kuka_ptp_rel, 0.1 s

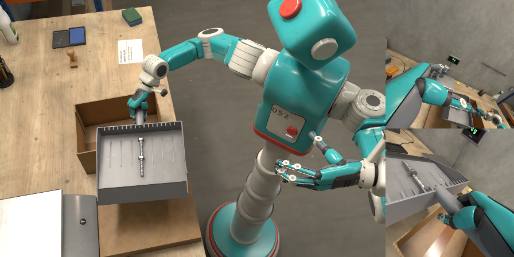R joints -49 43 55 114 75 -51 15, 222 -378 1119, 25 32 -91, 88 -47 8, 5, tips 12 22 83, 17 50 86, 3 25 70, -5 20 58, -13 24 60. L joints 87 33 -19 88 102 -79 76, 333 66 1509, -27 -95 -16, -96 27 4, 63, tips 10 8 81, 14 -69 82, 3 -70 83, -8 -70 80, -19 -69 68. Torso joints 576. Camera 649 78 1958, -48 -30 -82, -55 83 1

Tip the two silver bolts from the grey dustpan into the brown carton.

R: PTP_REL {A1 -0.48, A2 -1.62, A3 3.64, A4 -3.13, A5 2.82, A6 -1.95, A7 -4.55}
R: GRIP(0.0)
L: PTP_REL {A1 -0.15, A2 0.03, A3 0.02, A4 0.10, A5 0.00, A6 0.05, A7 -0.03}
